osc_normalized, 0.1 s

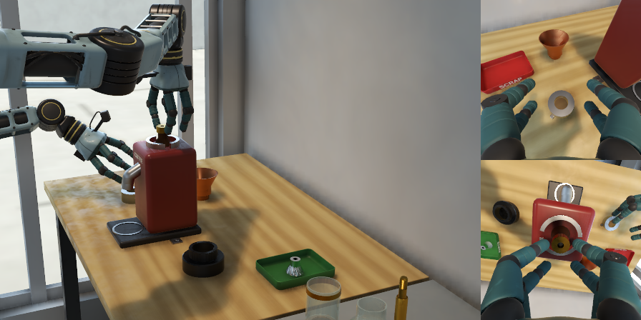R 561 -12 243, 0 0 -100, -2 100 0, 31, tips 18 -23 131, 19 24 131, -19 22 131, -19 -23 131. L 545 192 86, 66 -47 -59, -58 -82 0, 72, tips 19 44 131, 19 -44 131, -19 -45 131, -19 44 131. Base. Camera -90 -1253 642, 53 78 -33, 83 -56 1

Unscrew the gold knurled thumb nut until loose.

[0.001, 0.002, -0.002, 0.000, 0.000, 0.000, 0.45, 0.000, 0.000, 0.000, 0.000, 0.000, 0.000, 0.000, 0.000, 0.000, 0.000, 0.000, 0.000, 0.000, 0.000, 0.000, 0.000, 0.000, 0.000, -0.29, 0.000, 0.000, 0.000, 0.000, 0.000, 0.000, 0.000, 0.000, 0.000, 0.000, 0.000, 0.000, 0.000, 0.000, 0.000]
